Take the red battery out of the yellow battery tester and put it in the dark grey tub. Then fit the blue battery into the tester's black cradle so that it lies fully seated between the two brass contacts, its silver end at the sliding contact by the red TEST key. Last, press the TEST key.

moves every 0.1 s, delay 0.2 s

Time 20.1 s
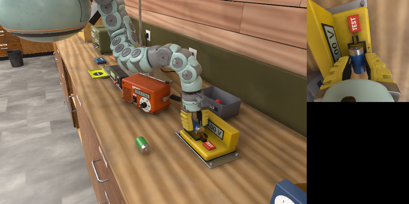C527 R535608419514598490409508458029e491559441

R501505500
R500505500
R500505500500501500504
R499500500500500500500
R499500501500500500490
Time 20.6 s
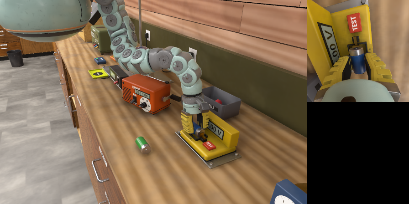C527 R536610418514598489409509458029e491560442

R499500500500500500493
R500500500
hold
hold
R499500500500500500523
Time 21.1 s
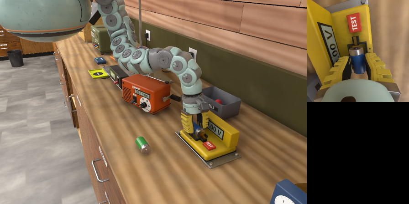C527 R536610419515598489409509459029e491560442

hold
R500500500
hold
R501498500
R501489500
